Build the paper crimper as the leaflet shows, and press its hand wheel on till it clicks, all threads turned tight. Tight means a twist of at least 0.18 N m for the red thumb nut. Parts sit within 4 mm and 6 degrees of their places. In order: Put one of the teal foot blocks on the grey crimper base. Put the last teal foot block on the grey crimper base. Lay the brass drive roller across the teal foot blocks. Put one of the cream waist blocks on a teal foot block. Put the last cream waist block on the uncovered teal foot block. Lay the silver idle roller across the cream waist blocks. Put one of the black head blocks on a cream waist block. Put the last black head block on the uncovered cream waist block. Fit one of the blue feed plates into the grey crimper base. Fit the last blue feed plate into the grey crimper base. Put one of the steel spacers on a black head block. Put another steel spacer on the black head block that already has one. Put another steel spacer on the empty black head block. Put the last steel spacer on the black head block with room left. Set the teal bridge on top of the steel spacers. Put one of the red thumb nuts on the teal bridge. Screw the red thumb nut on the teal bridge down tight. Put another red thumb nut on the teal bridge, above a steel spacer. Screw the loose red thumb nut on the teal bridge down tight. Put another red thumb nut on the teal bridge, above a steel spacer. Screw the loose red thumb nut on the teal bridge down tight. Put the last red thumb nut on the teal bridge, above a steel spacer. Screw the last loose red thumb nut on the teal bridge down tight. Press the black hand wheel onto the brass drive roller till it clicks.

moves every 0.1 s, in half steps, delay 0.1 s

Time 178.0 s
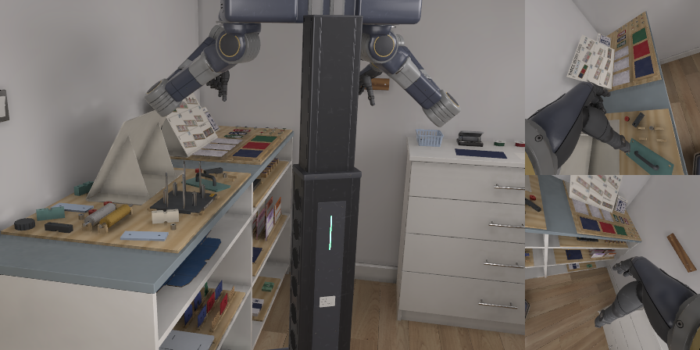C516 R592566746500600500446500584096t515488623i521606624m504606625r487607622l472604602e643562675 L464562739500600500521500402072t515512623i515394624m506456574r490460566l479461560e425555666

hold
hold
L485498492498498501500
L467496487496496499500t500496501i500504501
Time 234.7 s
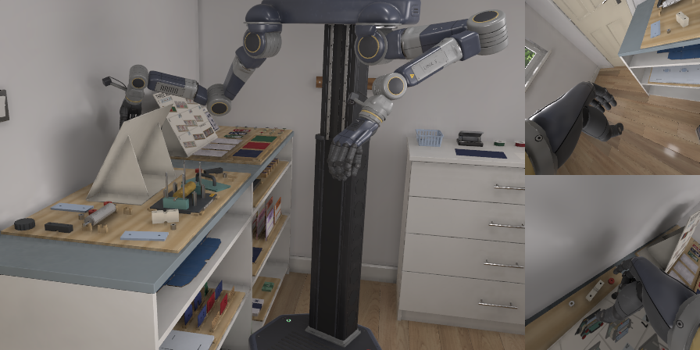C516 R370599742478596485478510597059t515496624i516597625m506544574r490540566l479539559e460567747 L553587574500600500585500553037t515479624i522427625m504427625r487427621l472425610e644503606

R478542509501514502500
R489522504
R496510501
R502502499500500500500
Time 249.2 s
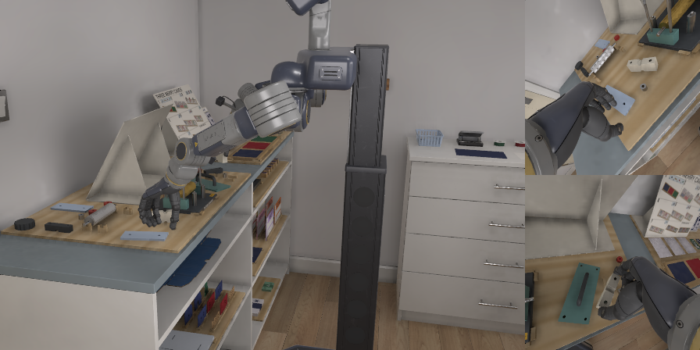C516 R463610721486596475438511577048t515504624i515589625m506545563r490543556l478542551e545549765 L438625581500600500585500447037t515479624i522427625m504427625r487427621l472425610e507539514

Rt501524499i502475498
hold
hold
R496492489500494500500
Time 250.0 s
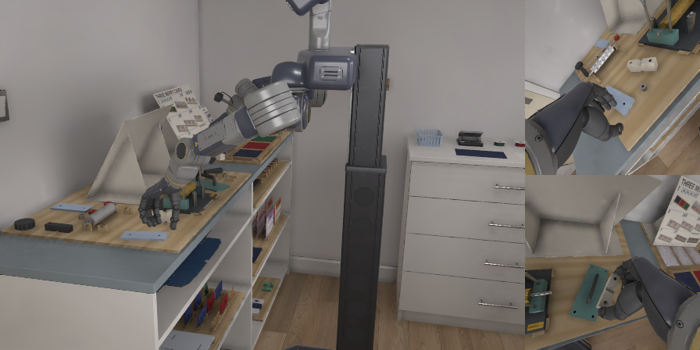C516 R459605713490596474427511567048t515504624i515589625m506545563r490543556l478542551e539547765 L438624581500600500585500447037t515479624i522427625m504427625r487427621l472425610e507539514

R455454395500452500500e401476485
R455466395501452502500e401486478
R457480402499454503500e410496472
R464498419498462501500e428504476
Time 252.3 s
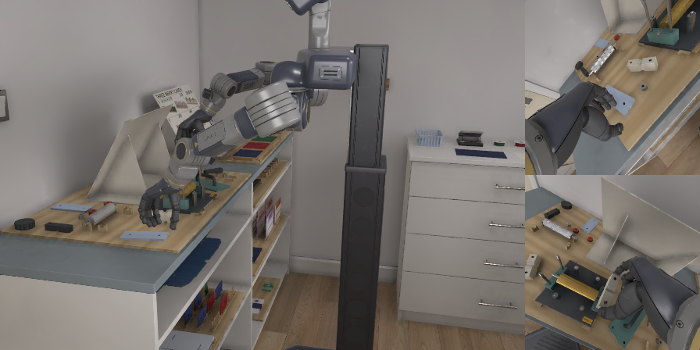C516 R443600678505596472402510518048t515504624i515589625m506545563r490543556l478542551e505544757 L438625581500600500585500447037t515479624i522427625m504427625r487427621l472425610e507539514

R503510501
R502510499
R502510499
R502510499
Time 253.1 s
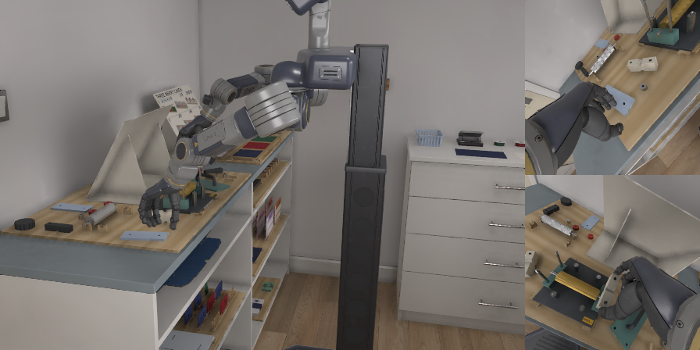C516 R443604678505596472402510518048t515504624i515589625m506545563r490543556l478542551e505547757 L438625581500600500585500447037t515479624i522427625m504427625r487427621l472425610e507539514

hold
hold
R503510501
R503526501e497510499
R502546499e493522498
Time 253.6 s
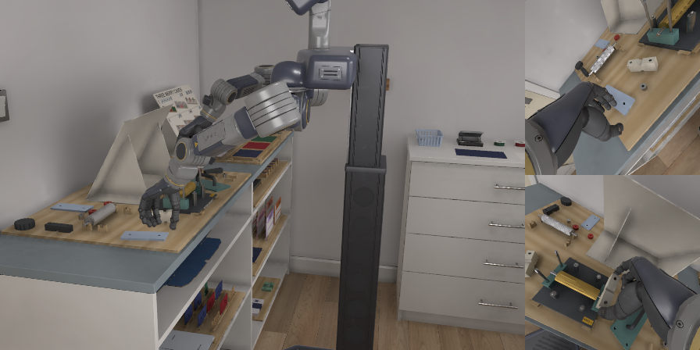C516 R443604678505596473402510518048t515504624i515589625m506545563r490543556l478542551e505548757 L438625581500600500585500447037t515479624i522427625m504427625r487427621l472425610e507539514

R502560499e494536495
R503554501e497532497
R503542501t500519499i501481499
R503526501t500506500i500493500
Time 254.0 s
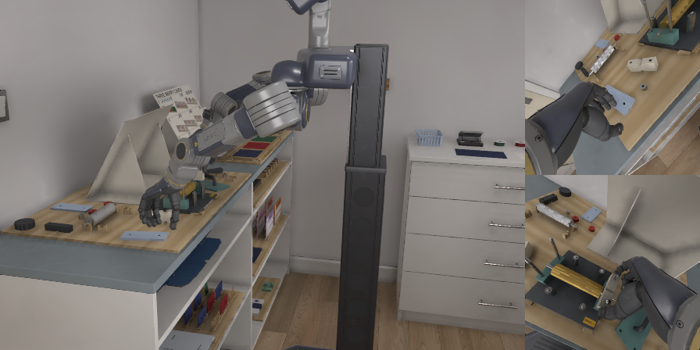C516 R443616678505596472402511518048t515504624i515589625m506545563r490543556l478542551e504554757 L438625581500600500585500447037t515479624i522427625m504427625r487427621l472425610e507539514

R503514501t500499500i500501500
Rt500498500i500502500
Rt500498500i500504500
Rt500497500i500504500
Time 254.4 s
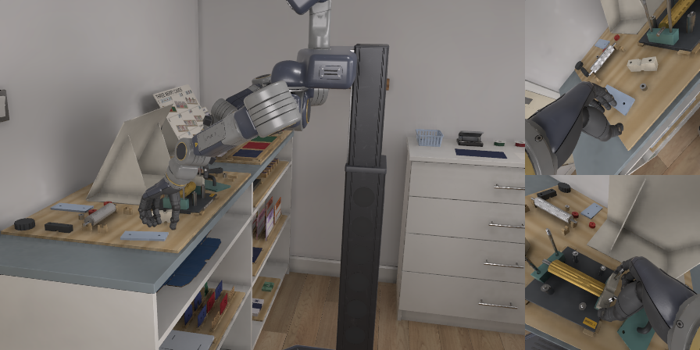C516 R444620678505596472402510518052t515501624i515591625m506545563r490543556l478542551e504557757 L438625581500600500585500447037t515479624i522427625m504427625r487427621l472425610e507539514

R502500499t500496500i500505500m500499505r500500503l500500503
Rt500497500i500503500m500499506r500499504l500499503
Rt500499500m500500506r500498507l501498506
Rm500500506r500499504l500499504 Lt500504501i499494501m500505497r500501500
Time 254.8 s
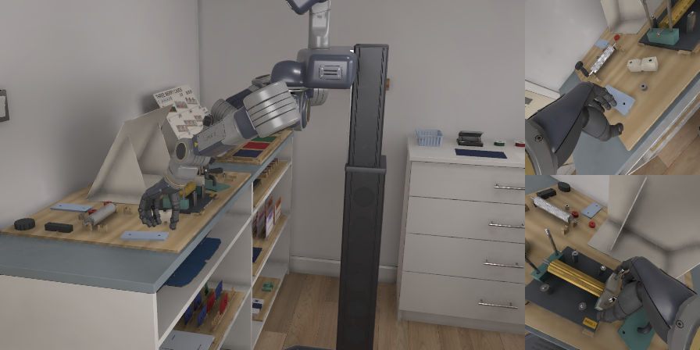C516 R443621678505596472402510518058t515497624i515596625m506544567r490542558l478541553e504557757 L438625581500600500585500447037t515479624i522427625m504427625r487427621l472425610e507539514

Rm500500505r500501504l500500503 Lt499515502i497483502m500520485r501514493l501505499
Rr500500502l500500502 Lt500525500i495476500m501526469r502531473l504524488
Rm500500502r500500502 Lt500527498i495475497m502522456r502529458l507537467
Lt500519497m502511469r502516456l505527458
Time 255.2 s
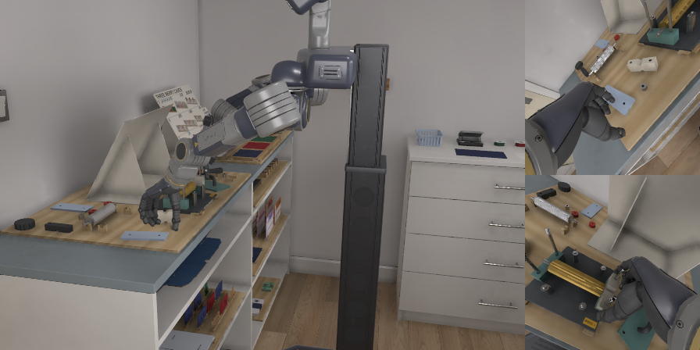C516 R443621678505596472402510518058t515497624i515596625m506544573r490542564l478540558e504557757 L438625581500600500585500447050t515493626i519411627m504446609r488444612l474434607e507539514

Rr500499501l500500501 Lt500510498i498492498r501504476l501510464
Rr500499501 Lm500500494r500501491l500501485
Rl501499501 Lr500500495l501500494
R503498501r500500501 L501498504500498500500m500499497l501500497
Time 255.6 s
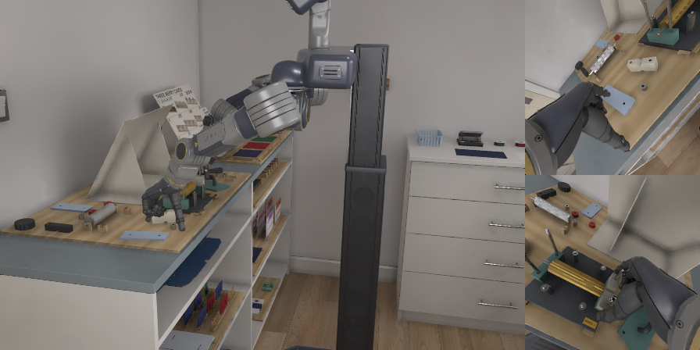C516 R443621678505596472402510518058t515497624i515596625m506544574r490541565l478540559e504557757 L438625581500600500585500447071t515512623i515395624m506457578r490460571l478461563e507539514

R503494503500498500500 L499496517504490499500r500500498l501500498
R502488508 L496490535510480497500t500492501i500505501r500500499l500500499
R505478522503492501500 L490482564515464493500
R509472541503484503500 L485476588520446492500i500505501
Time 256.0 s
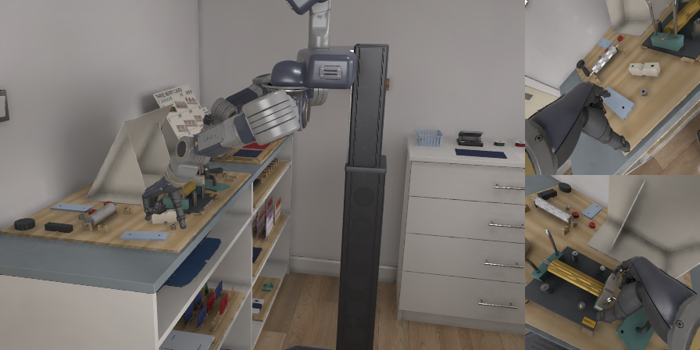C516 R444619679505596473402511517058t515497624i515596625m506544574r490540566l479539560e505556757 L437624585501600504589501454069t515510623i515397625m506456575r490460567l479461560e506545514

R511472563501478504500 L482476604525436494500t500494502i500503501m500500499r500499499l500500499e413624535
R512476580501472504500t500499500i500501500 L483482608529432497500t500483502i500512501m500500497r500500497l500500498e398620557
R513488590503470503500 L488496596527438500500t500497501i500496499m500501500r500499500l500500499e407608571
R514500592503470503500 L492508576521450502500t500488500i500505501m500500499r500500499l500500499
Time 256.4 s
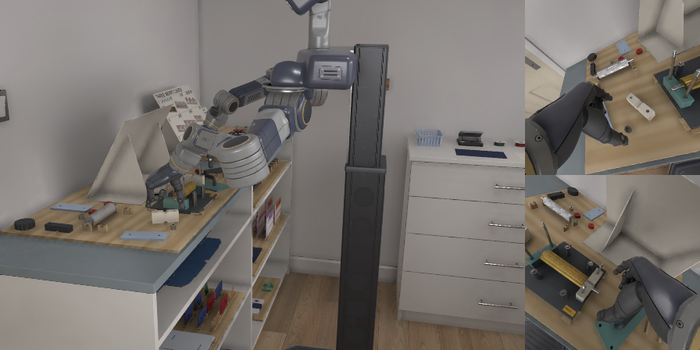C516 R446614692507597476400508502058t515497624i515597625m506544574r490540566l479539560e519548763 L433619607500597523600501498052t515499626i515409628m506456573r490460565l479461559e489570521

R516510591503468503500 L496512547513468502500t500510499i500491498m500500502r500500501l500500501
R516516591501468504500 L499510523507484502500t500497500i500505500m500500499r500500499l501500500
R516516591502468506500 L502506508502494499500t501489500i501514501m500500497r500500497l501499498
R516516591504468505500e546552498 L503502501500498500500t501473498i501524499
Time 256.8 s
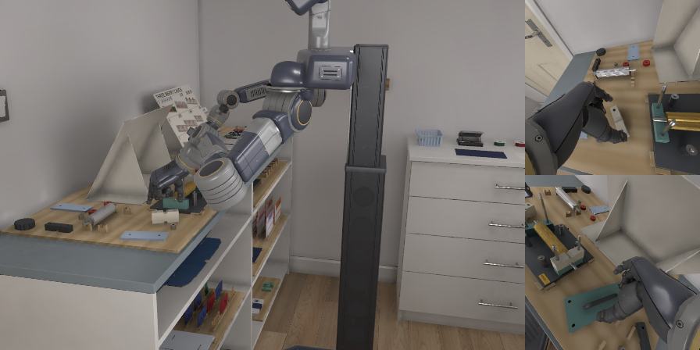C516 R448616712510597479402506479059t515496624i515597625m506544574r490540566l479539560e537550766 L431621619491594533597500524050t515498626i515409628m506456574r490460565l479461559e479584532

R515518590504468505500e528546496 Lt501473497i501523497m500500497r500500497l501500497
R515518588502468506500e517542495 Lt499502499i499494497m500500502r500500502l500500502
R515520583501468504500e503538495 Lt499518500i499481498m500501503r500499503l500500502
R514522577503470503500e494532495 Lt499528500i499473499l500500503
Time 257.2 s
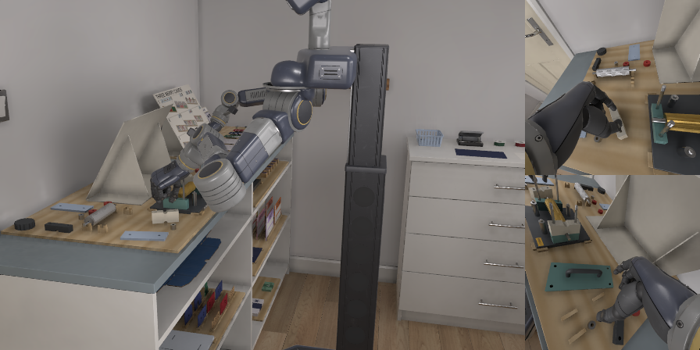C516 R451620733510598483410502457059t515496624i515597625m506544574r490540566l479539560e545560765 L431621619491594533597500525012t516472624i516434626m506456570r490460562l479461556e479584532

R512520565501476504500e489522497 Lt500522499i500480499m500500502r500500502
R510516551501482504500
R506510532503488501500
R503506516503492501500
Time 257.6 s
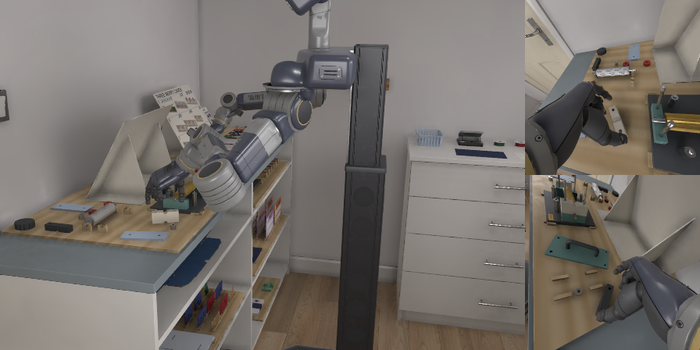C516 R454624748510598485419500441059t515496624i515597625m506544574r490540566l479539560e544566764 L431621619491594533597500525056t515501624i515404626m506457574r490460566l479461559e479584532

R502502506
hold
hold
hold
hold
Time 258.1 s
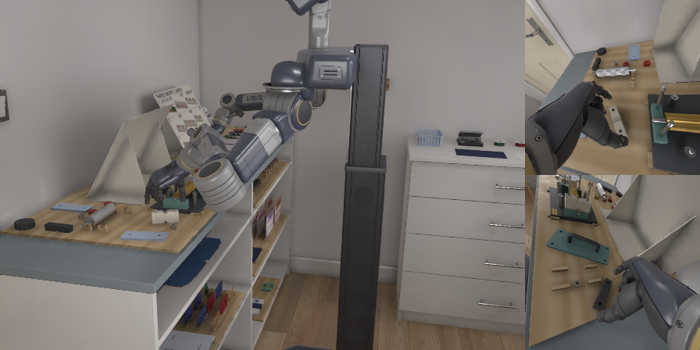C516 R454625750510598486421500438059t515496624i515597625m506544574r490540566l479539560e543567764 L431621619491594533597500525059t515504624i515403625m506457574r490460566l479461559e479584532

L501500497
R501498497 L499502498
hold
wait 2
L503510497
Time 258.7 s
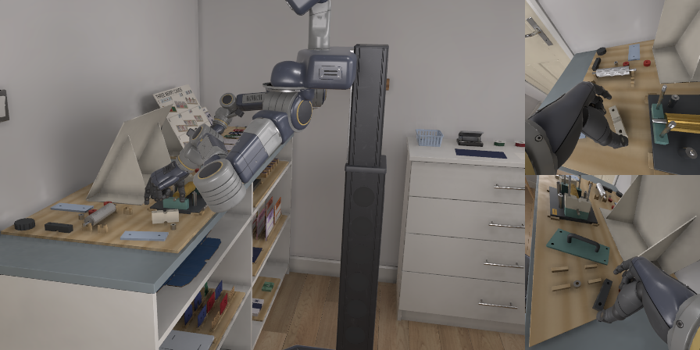C516 R454625750510598486421500438059t515496624i515597625m506544574r490540566l479539560e543566764 L431622619491594533597500525059t515504624i515403625m506457574r490460566l479461559e479584532

L503522495502502499500
L503532495
L503536497t500494500i500504500e510508499
L503528497t500493500i500505500
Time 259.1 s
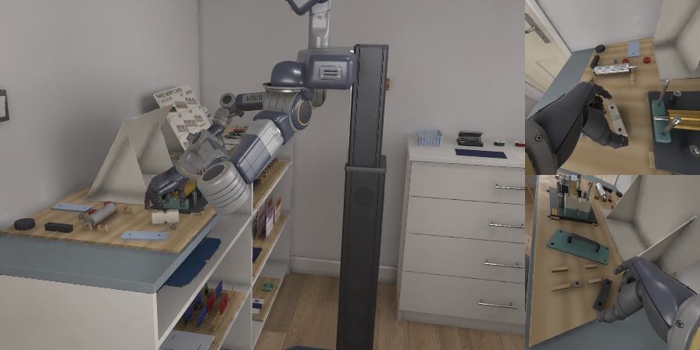C516 R454625750510598486421500438059t515496624i515597625m506544574r490540566l479539560e543566764 L431626619492594534597500524059t515504624i515403625m506457574r490460566l479461559e482586532

L501514497t500493500i500505500
Lt500495500i500505500
L502502499t500498500i500501500
Lt500484500i500514500m500500499r500500499l500500499
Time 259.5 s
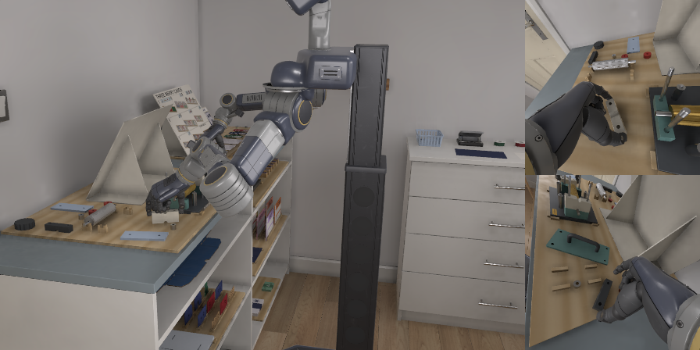C516 R454625750510598486421500438059t515496624i515597625m506544574r490540566l479539560e543567764 L431630619492594534597500524049t515497624i515408625m506457574r490460566l479461559e483587531

Lt501470498i501528499m500500497r500500497l500500497
L501498497t502465496i502533497
L502492499t502470497i502530498m500500497r500500497
L501484504500502500500m500500497r500500497l501499498
L503462516500510500500t501471497i502528498m500500497l501499498
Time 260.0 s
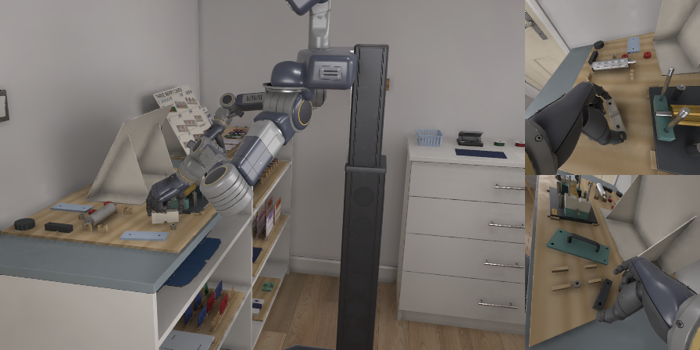C516 R454625750510598486421500438059t515496624i515597625m506544574r490540566l479539560e543567764 L431630618492594534597500524046t515494624i515410625m506457571r490460563l479461557e483587532

L506440527500516500500t501472497i502527498m500500497r500500497l501499498e463470507
L508418539500524500500t501473497m500500497r500500497l500500498e449456512
L507406548500530500500i502526498m500500497l500500498e443448518
L508402552500534500500t502474497m500500497r500499497l500500498e444444522
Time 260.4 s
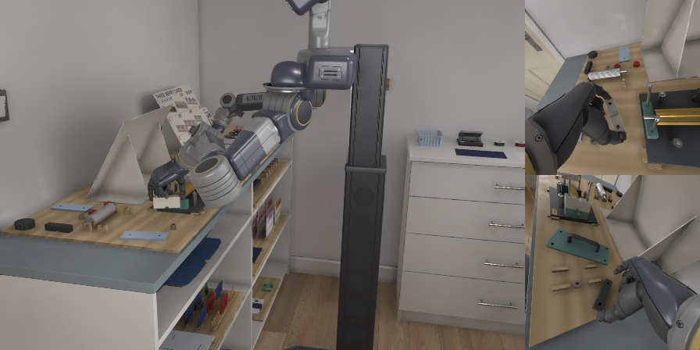C516 R454625750510598486421500438059t515496624i515597625m506544574r490540566l479539560e543567764 L432618624496594534599500513047t515495624i515410625m506457567r491460559l479460554e475581533

L509408550500534500500i502525499l500499498e449444524
L508432548501530502500t502475498i502524499m500499498e459458523
L510462545503526501500t501477498i501523499r499499499e471476522
L506488534502520499500t501478498i501522499m500499499l500499499e483494518
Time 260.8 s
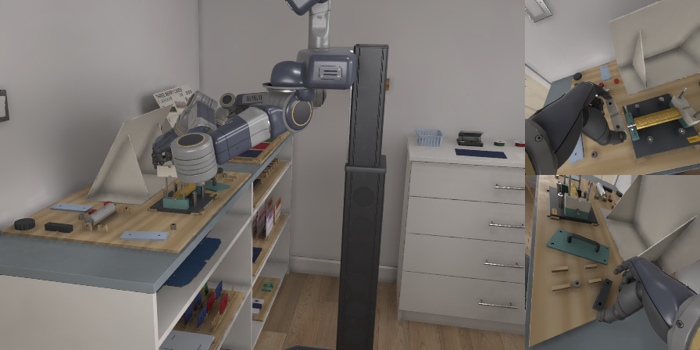C516 R454625750511598486421500438059t515496624i515597625m506544574r490540566l479539560e543567764 L434599636504594533599500488047t515494624i515410626m506456564r491459557l479459552e464569538

L504504520500512500500t501479498i501521499m500499499r499498499
L503506510t501479499
Lt501480499i501520500
Li501519500
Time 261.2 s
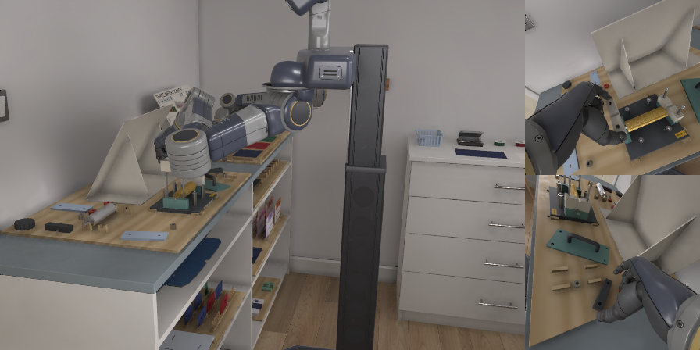C516 R454625750510598486421500438059t515496624i515597625m506544574r490540566l479539560e543567764 L435598641507594533598500478048t515495624i515410625m506455563r490457556l478458551e461569541

Lt501481499
Lt502478498i502522499
L503500497t502477498i502523499
L505500494500502500500
L505502494t501478499i501522499
L503504497
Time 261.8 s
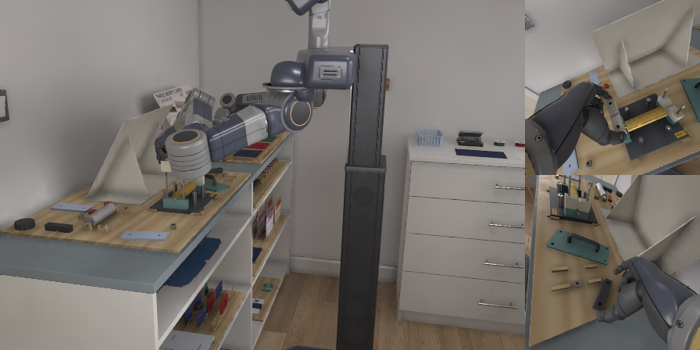C516 R454625750510598486421500438059t515496624i515597625m506544574r490540566l479539560e543566764 L435599641508594533597500478048t515494624i516409626m506455563r490457556l478458551e461569541

L502506499t501479499i500521499
L502508499
L501510497
L501510497t501477498i502522499
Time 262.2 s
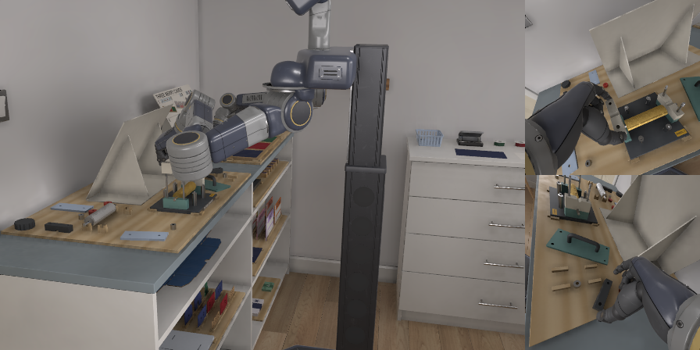C516 R454625750510598486421500438059t515496624i515597625m506544574r490540566l479539560e543567764 L436600641508594533597500477048t515495624i514410625m506455563r490457556l478458551e462570541

L501510497
L501510497
L501510497
L501508497
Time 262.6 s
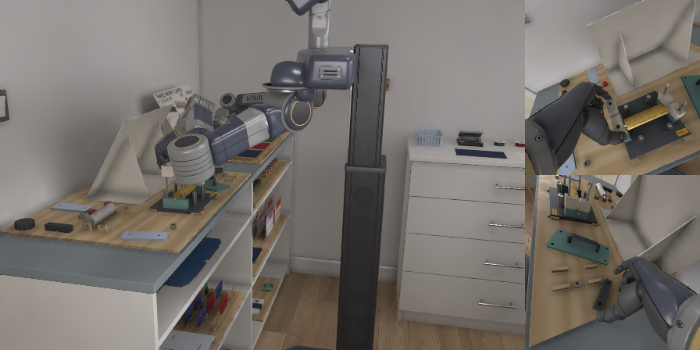C516 R454625750510598486421500438059t515496624i515597625m506544574r490540566l479539560e543567764 L436602641508594533597500477048t515495624i515410625m506455563r490457556l478458551e463572541

L502504499
Lt501479499i501521500
hold
hold
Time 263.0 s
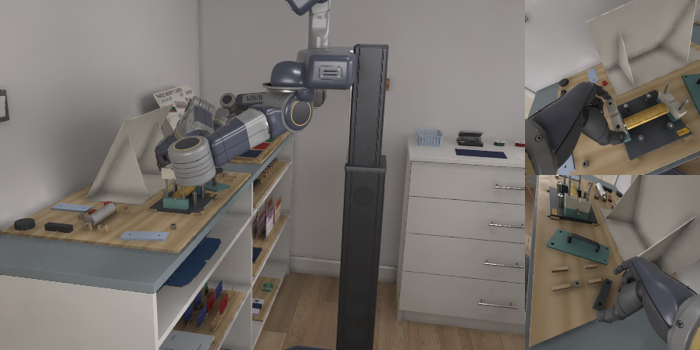C516 R454625750510598486421500438059t515496624i515597625m506544574r490540566l479539560e543567764 L435604641508594533597500477048t515495624i515410625m506455563r490457556l478458551e463573541

L501512497t501475498i502525499
L501528497t502471497i503529498e509512495
L501546497t502469496i503530497e515522493
L501558497e518532497
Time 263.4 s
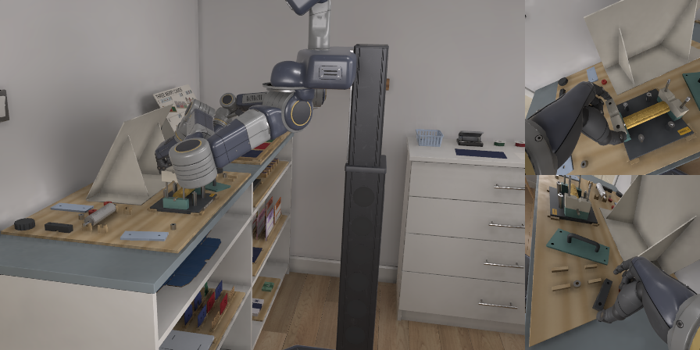C516 R454625750510598486421500438059t515496624i515597625m506544574r490540566l479539560e543566764 L435606641508594533597500477048t515495624i515410626m506455563r490457556l478458551e464574540

L501554497e518532497
R501498497 L501542497t501477498i501522499e514522498
L502526499t500492500i500507500e508514500
L502514499t500501500i500499500e503508501
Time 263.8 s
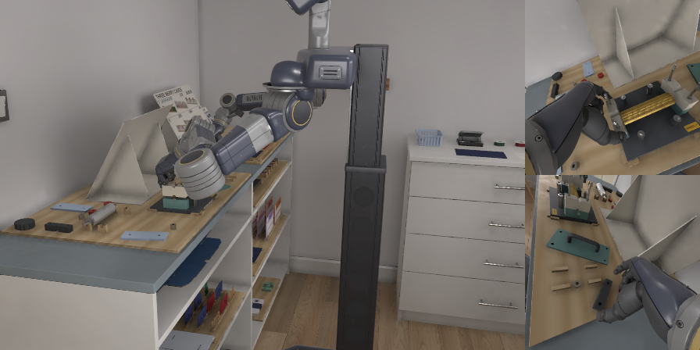C516 R454625750510598486421500438059t515496624i515597625m506544574r490540566l479539560e543566764 L435618641508594533597500477047t515495624i516410626m506455563r490457556l478458551e468580540

L501506497t500502500i500498500
Lt500503500i500497500
Lt500504500i500497500
Lt500506500i500496500m500501505r500502504l500502504
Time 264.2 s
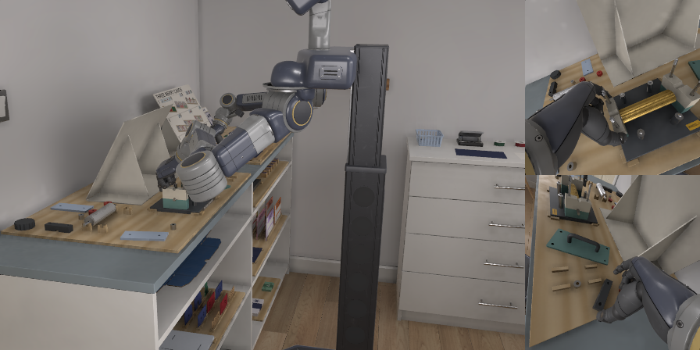C516 R454625750510598486421500438059t515496624i515597625m506544574r490540566l479539560e543567764 L435621641508594533597500477052t515498624i516407626m506455563r490457556l478458551e468581540

Lt500504500i499498500m500502507r500501504l500501503
Lm500501508r500502507l501502506
L502490499m500500506r500500504l500500503
L503482497m500500504r500500504l500500503
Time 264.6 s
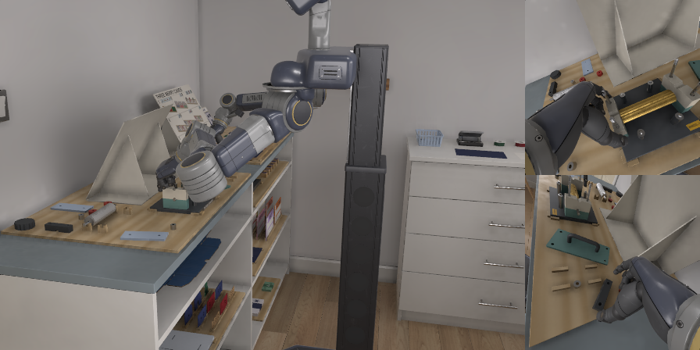C516 R454625750510598486421500438059t515496624i515597625m506544574r490540566l479539560e543566764 L435621641508594533597500477058t515503624i515404625m506457569r490459560l478460554e468581540

L504474486498500501500m500500503r500500502l500500502
L501472475496500501500t500495500i500504500r500501503l501501503
L484480461492500502500t500487500i500511500
L462494453487500504500t500487500i500511500e502464480
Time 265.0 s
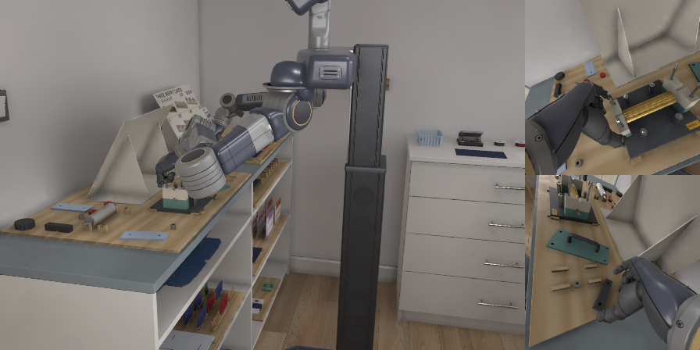C516 R454625750510598486421500438059t515496624i515597625m506544574r490540566l479539560e543566764 L435616638507595532597500478056t515502624i515405626m506457574r490459565l478460558e468578538

L430504457482500503500t500488500i500511500e489462491
L403508465482500503500t500489500i500511500e476466510
L388508470482500503500t501496500i501504500e467466521
L385508473483500505500t501485498i501515498m500500498r500500498l500500498e463472530
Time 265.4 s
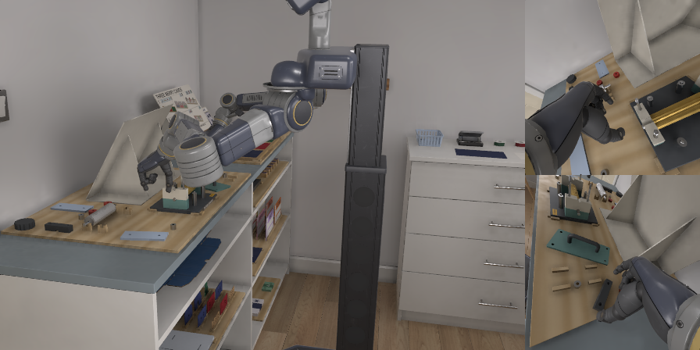C516 R454625750510599486421500438059t515496624i515597625m506544574r490540566l479539560e543566764 L421616629505598520597500477034t515486624i515420626m506456574r490460566l479461560e466571536

L387510472483500505500t500498500i500503500m500500501r500500501l501500500e463474535
L394514470483498505500i500502500m500500501r500500501e467484535
L411520471485498505500t500504501i500496501m500500501r500500501l500500501e473492534
L432522475487500506500e481500527
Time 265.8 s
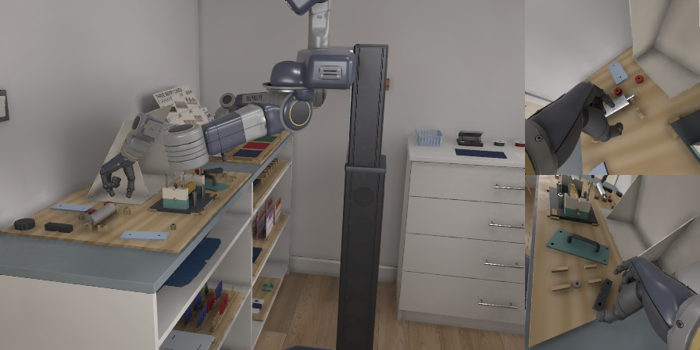C516 R454625750510598486421500438059t515496624i515597625m506544574r490540566l479539560e543566764 L395619623502600507597499478024t515480624i515427625m506457574r490460566l479461559e459565543

L457518482493500504500e487500519
L479512488496500501500e493500511
L494504494
hold
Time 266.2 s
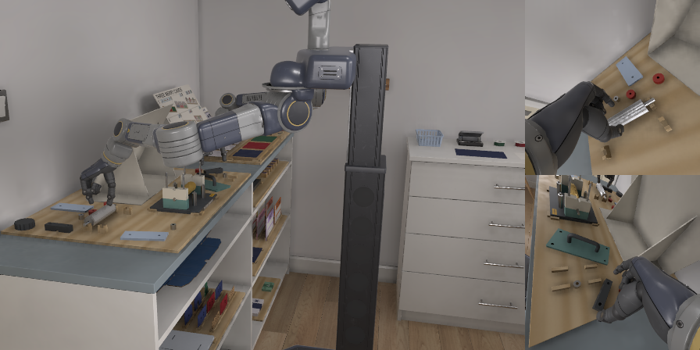C516 R454625750510598486421500438059t515496624i515597625m506544574r490540566l479539560e543567764 L385623619501600501598500478026t515482624i515425626m506456574r490460566l478461560e455564547

hold
L501510497501500502500
L501522497
L501532497
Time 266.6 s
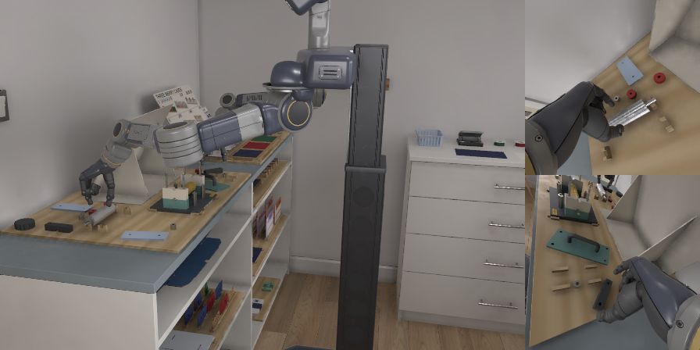C516 R454625750510598486421500438059t515496624i515597625m506544574r490540566l479539560e543566764 L384623618500600500597500478026t515482624i515425626m506456574r490460566l478461560e456565548

L501538497t500495500i500505500
L503530497t500494500i500506500
L501516497t500494500i500506500
Lt500495500i500506500
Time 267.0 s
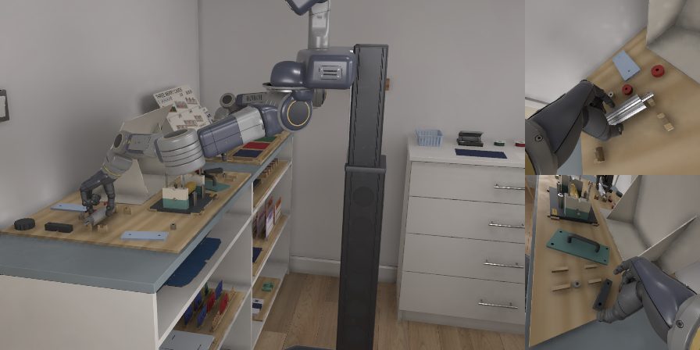C516 R454625750510598486421500438059t515496624i515597625m506544574r490540566l479539560e543566764 L384631618500600500597500478021t515478625i515429626m506457574r490460566l478461560e456569548

Lt500497499i500504499
L502498499t501487497i502513496m500500498r500500498l501500498
Lt502474492i503524491m500500497r500500497
Lt503466487i505532486m500500497r500500497l501500497
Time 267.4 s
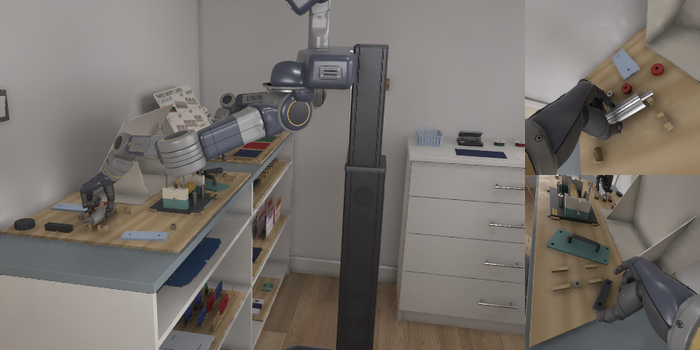C516 R454625750510598486421500438059t515496624i515597625m506544574r490540566l479539560e543566764 L384632618500600500597500478016t515476624i516433625m506456574r490460566l479461559e456570548

L504490501i505530487m500500497r500500497
L507478502t504465486i506532486m500500497r500500497l501500497
L515454508m500500497r500500497e495476497
L527430519t504466487m500500497r500500497l500500498e492462496
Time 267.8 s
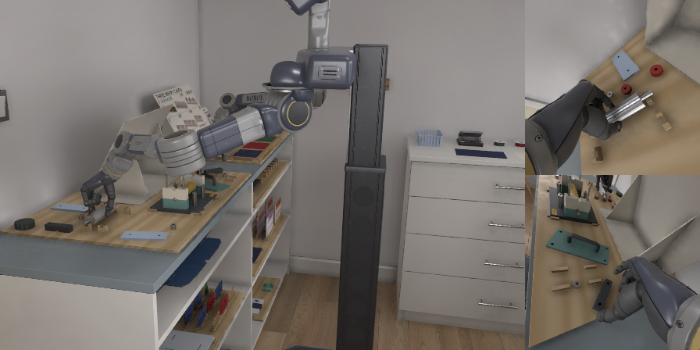C516 R454625750511598486421500438059t515496624i515597625m506544574r490540566l479539560e543566764 L384631618500600500597500478014t515474624i515434625m507456570r490460562l479461556e456569548

L543410531t503469488i505530487m500500497r500499497l500500498e491456499
L556402539t503471490i505528489m500500497l500500498e487450506
L567412548t503474491i504526490m500500497r500499498l500499498
L578430557t503475492i504525491r500499498
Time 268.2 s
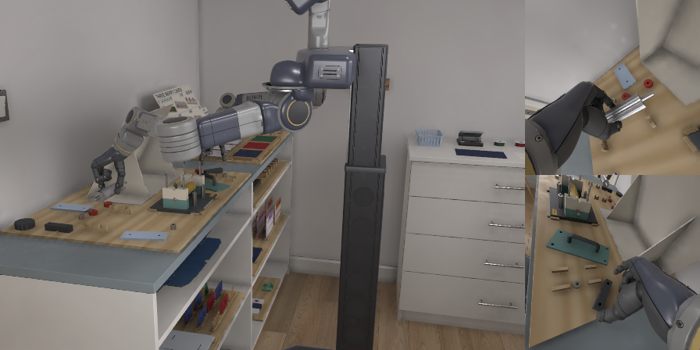C516 R454625750510598486421500438059t515496624i515597625m506544574r490540566l479539560e543566764 L391616624499600500597501478014t515474624i516434625m507456566r490460559l479461553e455560547

L587446565t503476492i504523492m500499498l500499499e476472539
L595458571r500499499l500499499e473474548
L598462574i503524491r499499499e469472562
L598464572l500499499e469476570
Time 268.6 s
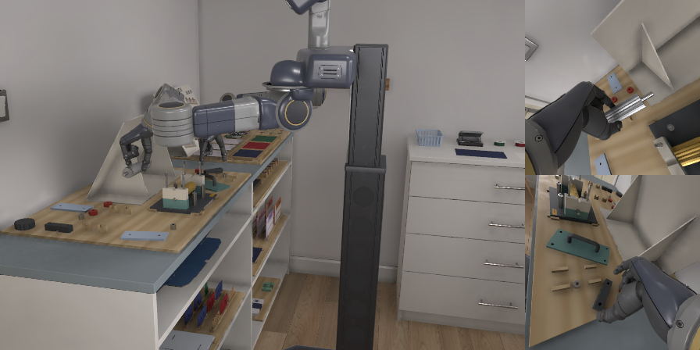C516 R454625750511598486421500438059t515496624i515597625m506544574r490540566l479539560e543566764 L411601639499600500597501478014t515474624i516434625m507455563r490459557l478459552e450553554

L597466570e472478578
L592472566t503474491i503526490r500499499e476482585
L575496552t503473490i502528489e483492574
L554520538499500498500t503472490r500499500
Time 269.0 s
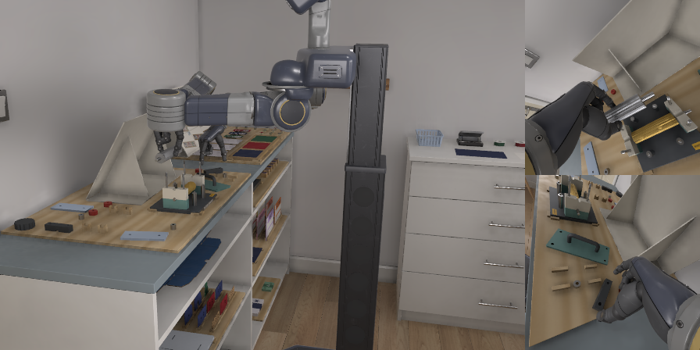C516 R454625750510598486421500438059t515496624i515597625m506544574r490540566l479539560e543566764 L432594654499600500597501478014t515473624i518434625m507455563r490458556l478458551e444548571

L529548518t504471490i504529489
L512568505t503473491i505527490
L504568499t503474491i505526490e501534504
L501556497t502476492i504524491e501526497
